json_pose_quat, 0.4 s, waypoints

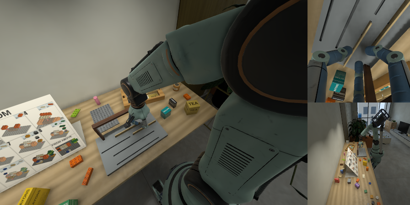R 319 54 1034, 0 0 -100, 100 0 0, 28, tips 0 -22 147, 19 11 147, -19 11 147. Base. Head -34 49. Camera 37 166 1529, 55 -37 -75, -56 -83 0
{"arm": {"position": [0.319, 0.054, 1.034], "rotation": [0.000, 0.708, 0.706, -0.001], "gripper": 0.028, "thumb": [0.000, -0.022, 0.147], "index": [0.019, 0.011, 0.147], "middle": [-0.019, 0.011, 0.147]}, "base": [0.000, 0.000, 0.000], "head": [-0.596, 0.850]}

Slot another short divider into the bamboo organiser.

{"arm": {"position": [0.319, 0.054, 0.984], "rotation": [0.000, 0.711, 0.703, -0.001], "index": [0.019, 0.010, 0.147]}}
